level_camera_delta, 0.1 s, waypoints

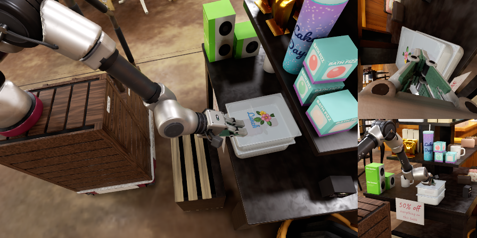R 110 623 318, 82 55 13, -55 83 -7, 0. Camera 794, -12 85 51, 99 14 0

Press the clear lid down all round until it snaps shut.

R510499490500500498501
